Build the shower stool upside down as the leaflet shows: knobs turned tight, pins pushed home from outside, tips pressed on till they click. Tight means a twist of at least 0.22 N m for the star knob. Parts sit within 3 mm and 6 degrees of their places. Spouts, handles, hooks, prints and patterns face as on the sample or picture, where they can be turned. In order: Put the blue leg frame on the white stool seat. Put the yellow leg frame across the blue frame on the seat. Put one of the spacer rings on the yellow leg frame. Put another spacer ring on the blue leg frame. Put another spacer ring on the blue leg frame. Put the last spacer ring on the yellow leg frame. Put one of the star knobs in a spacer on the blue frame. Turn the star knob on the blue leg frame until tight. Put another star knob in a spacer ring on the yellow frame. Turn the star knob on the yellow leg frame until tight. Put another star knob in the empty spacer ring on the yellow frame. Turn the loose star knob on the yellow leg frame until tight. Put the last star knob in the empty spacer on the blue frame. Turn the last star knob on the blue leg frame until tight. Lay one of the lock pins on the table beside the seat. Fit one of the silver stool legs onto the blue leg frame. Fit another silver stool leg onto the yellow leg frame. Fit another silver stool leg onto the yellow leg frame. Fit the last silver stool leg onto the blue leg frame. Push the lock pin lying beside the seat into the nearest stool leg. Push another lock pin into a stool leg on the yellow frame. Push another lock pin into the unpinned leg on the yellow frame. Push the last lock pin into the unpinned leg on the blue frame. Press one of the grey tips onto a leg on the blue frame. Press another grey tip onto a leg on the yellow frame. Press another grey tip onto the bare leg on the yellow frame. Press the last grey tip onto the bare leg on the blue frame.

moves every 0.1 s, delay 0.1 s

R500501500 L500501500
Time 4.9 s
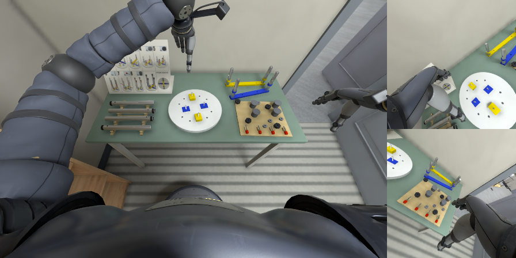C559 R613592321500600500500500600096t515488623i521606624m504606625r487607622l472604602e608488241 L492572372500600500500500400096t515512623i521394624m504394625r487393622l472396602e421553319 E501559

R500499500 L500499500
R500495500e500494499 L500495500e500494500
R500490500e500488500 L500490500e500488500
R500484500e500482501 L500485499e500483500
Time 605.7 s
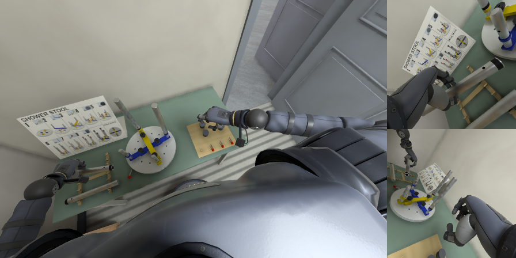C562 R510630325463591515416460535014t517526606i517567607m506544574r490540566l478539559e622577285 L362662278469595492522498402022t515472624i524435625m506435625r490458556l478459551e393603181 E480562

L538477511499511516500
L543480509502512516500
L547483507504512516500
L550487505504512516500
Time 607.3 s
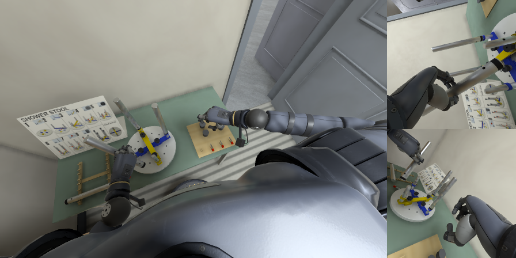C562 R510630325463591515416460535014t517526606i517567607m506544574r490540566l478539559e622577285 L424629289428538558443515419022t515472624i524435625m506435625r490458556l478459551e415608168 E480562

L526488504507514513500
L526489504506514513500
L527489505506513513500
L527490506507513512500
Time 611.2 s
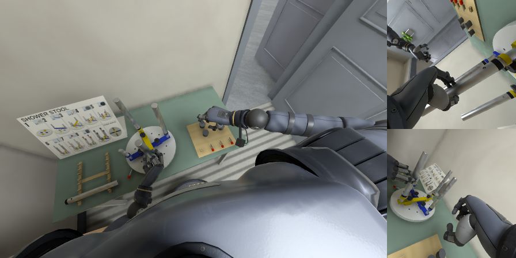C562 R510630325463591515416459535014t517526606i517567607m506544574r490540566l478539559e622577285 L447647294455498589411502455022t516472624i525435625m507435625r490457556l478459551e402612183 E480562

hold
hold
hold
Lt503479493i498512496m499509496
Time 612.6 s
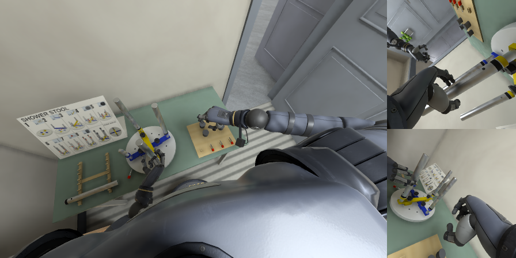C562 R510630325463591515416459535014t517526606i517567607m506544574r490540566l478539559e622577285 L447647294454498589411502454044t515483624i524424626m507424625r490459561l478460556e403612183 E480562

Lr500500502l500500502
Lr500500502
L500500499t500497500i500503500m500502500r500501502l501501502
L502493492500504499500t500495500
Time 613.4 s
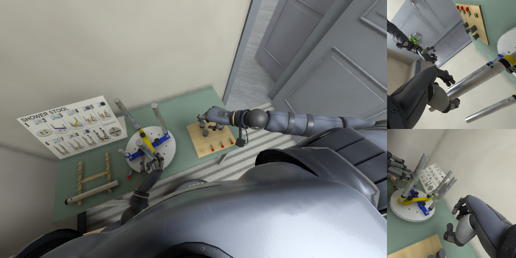C562 R510630324462591515416459535014t517526606i517567607m506544574r490540566l478539559e622577285 L448641287463498593407503463038t515479624i524427625m507426625r490460566l479461559e394605181 E480562

L471495488504490495500t500502501i500499501m500500501
L466503496504484494500i500499500
L465505498504482494500
L464505498504481494500e512504490
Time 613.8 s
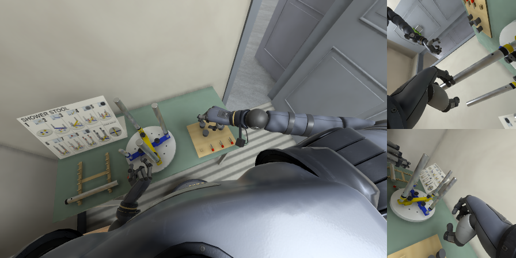C562 R510630325463591515416459535014t517526606i517567607m506544574r490540566l478539559e622577285 L435636280451497587413512452036t515478625i524428625m506427625r490460566l479461559e390597177 E480562

L464505497503481493500e513505490
L465504497502482493500
L465503499501482493500
L465503500500483493500
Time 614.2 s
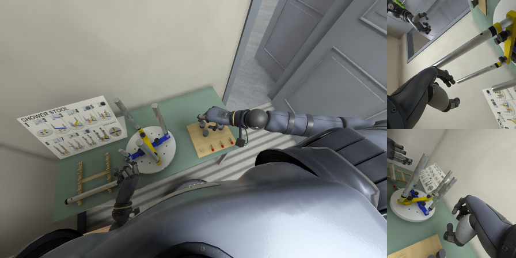C562 R510630325463591516416459535014t517526606i517567607m506544574r490540566l478539559e622577285 L419638278430499571431523432037t515479625i524428625m506427626r490460566l479461559e394599174 E480562

L466502500498483492500
L467501500496484490500
L468500500494485490500
L469499501492486490500
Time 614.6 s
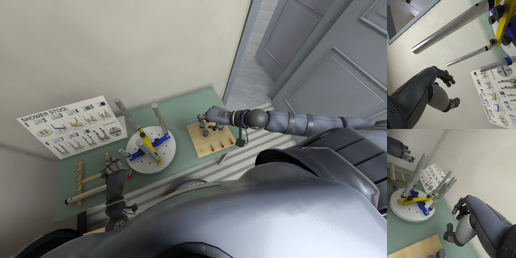C562 R510630325463591515416459535014t517526606i517567607m506544574r490540566l478539559e622577285 L403639277415512552452527416037t515479625i524428625m506427626r490460566l479461559e395598172 E480562

L470498502491486489500
L472498502491487489500
L473498502490489489500
L474498502490489488500
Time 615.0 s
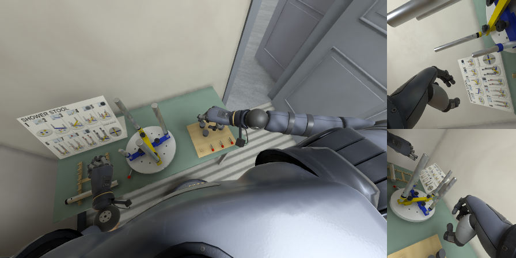C562 R510630325463591515416459535014t517526606i517567607m506544574r490540566l478539559e622577285 L390638277410531532474521406037t515479625i524428625m506427626r490460566l479461559e393596172 E480562

L475498502490490488500e483491511
L476498503489491487500
L476498503488491487500
L477498503488491487500
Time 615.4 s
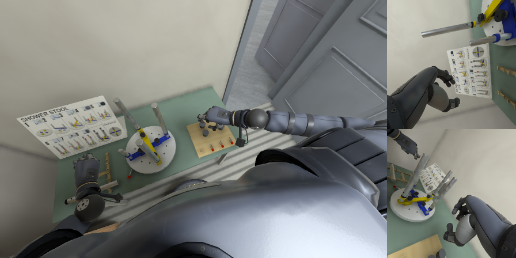C562 R510630325463591515416459535014t517526606i517567607m506544574r490540566l478539559e622576285 L380637277415551513490510401037t515479625i524428625m506427626r490460566l479461559e385591178 E480562

L479498503488492487500
L479497503488492487500
L480497503488493487500
L487499502492495491500
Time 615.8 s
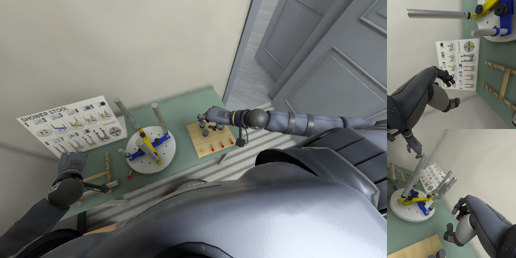C562 R510630325463591516416459535014t517526606i517567607m506544574r490540566l478539559e622576285 L371636278425566493503493400037t515479625i524428625m506427626r490460566l479461559e377585185 E480562

L495501500
hold
hold
hold
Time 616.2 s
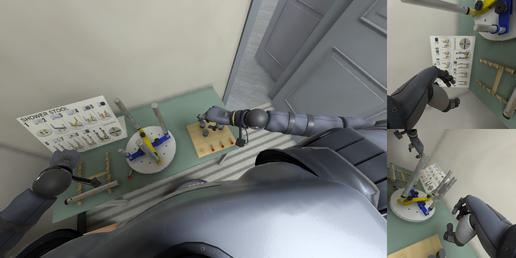C562 R510630325463591515416459535014t517526606i517567607m506544574r490540566l478539559e622576285 L369636278430570488505488401037t515479625i524428625m506427626r490460566l479461559e376584186 E480562

hold
hold
L500502501
hold
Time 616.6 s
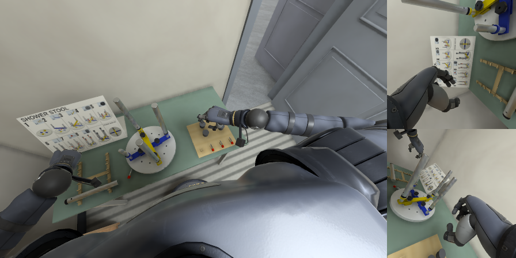C562 R510630324463591515416459535014t517526606i517567607m506544574r490540566l478539559e622576285 L369636278430570488505488401037t515479625i524428625m506427626r490460566l479461559e376585186 E480562

hold
L492499501495497494500
L483498502490495488500
L478497502489494486500
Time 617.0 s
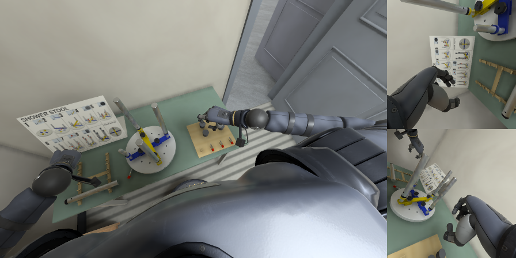C562 R510630325462591516416459535014t517526606i517567607m506544574r490540566l478539559e622576285 L366636278434573483507483402037t515479625i524428625m506427626r490460566l479461559e374582189 E480562

L480497500489494485500
L482495499490494485500
L484494497491494484500
L488494494493496483500
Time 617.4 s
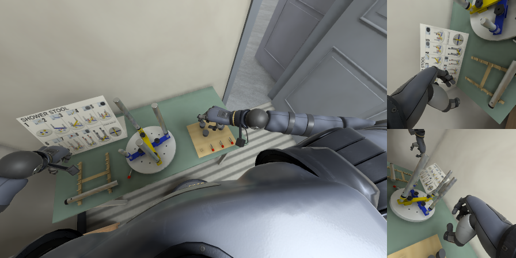C562 R510630324463591515416460535014t517526606i517567607m506544574r490540566l478539559e622576285 L360635277450581467509468406037t515479625i524428625m506427626r490460566l479461559e371579193 E480562

L492493491496498483500
L501493489501500485500e500485485
L509493487506502489500e510502476
L513495485509502491500
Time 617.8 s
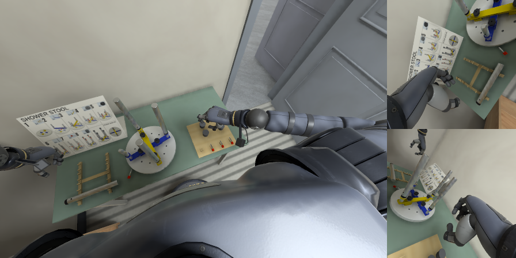C562 R510630324463591515416460535014t517526606i517567607m506544574r490540566l478539559e622576285 L358631273474589463503462407037t515479625i524428625m506427626r490460566l479461559e371573188 E480562

L512500483511499491500
L508507482513496491500
L502516484514491493500
L496523487512488494500
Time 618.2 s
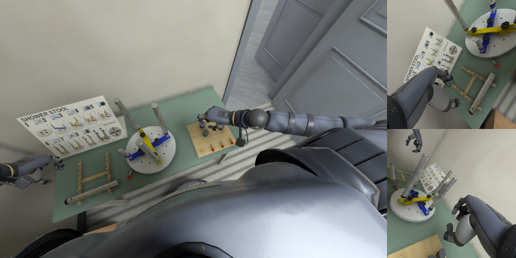C562 R510630325462591515416459535014t517526606i517567607m506544574r490540566l478539559e622576285 L363632268485596477500477403037t515479625i524428625m506427626r490460566l479461559e380584178 E480562

L492527491510485495500
L489530494509484496500
L488532496509484497500
L488531497508485497500
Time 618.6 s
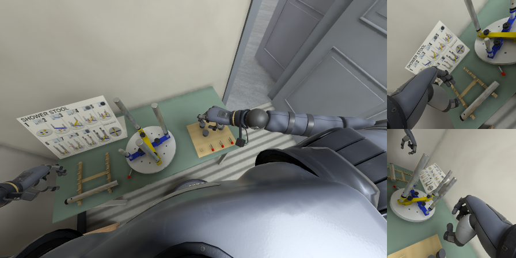C562 R510630325463591515416459535014t517526606i517567607m506544574r490540566l478539559e622576285 L360642264495599491520492402037t515479625i524428625m506427626r490460566l479461559e394595171 E480562

L490524498506487498500
L492517498504490499500
L496510499
hold
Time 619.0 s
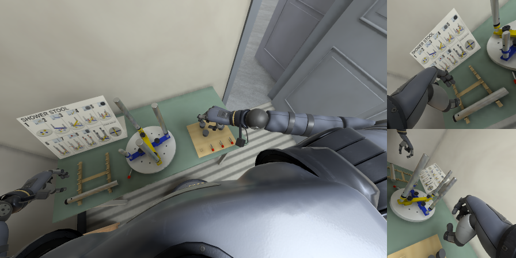C562 R510630325463591516416459535014t517526606i517567607m506544574r490540566l478539559e622576285 L356653263500600500539500408037t515479625i524428625m506427626r490460566l479461559e403603171 E480562

L500501500500500500500
hold
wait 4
L501514498
L502528495
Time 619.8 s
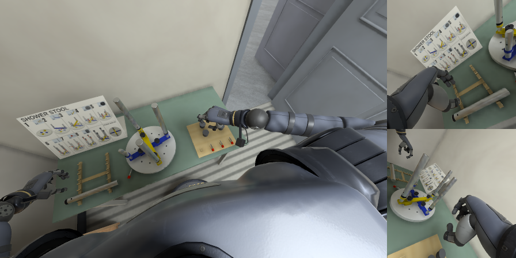C562 R510630325463591515416459535014t517526606i517567607m506544574r490540566l478539559e622576285 L356654263500600500539501408037t515479625i524428625m506427626r490460566l479461559e403603171 E480562

L503538492
L503542491
L503544491500501500500
L503544491
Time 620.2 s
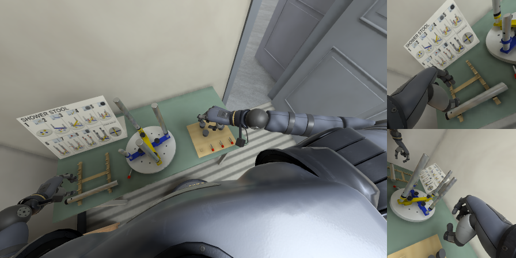C562 R510630325463591515416459535014t517526606i517567607m506544574r490540566l478539559e622576285 L357670260500600500539500408037t515479625i524428625m506427626r490460566l479461559e407607172 E480562

L503544492
L503543493
L502537495
L501531498
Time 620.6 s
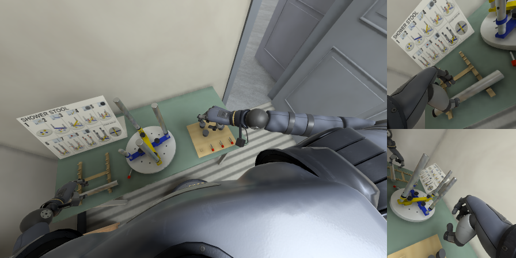C562 R510630325463591515416459535014t517526606i517567607m506544574r490540566l478539559e622576285 L358686257500600500538500407037t515479625i524428625m506427626r490460566l479461559e409610174 E480562

L500525499
L500521500
L500513500
hold
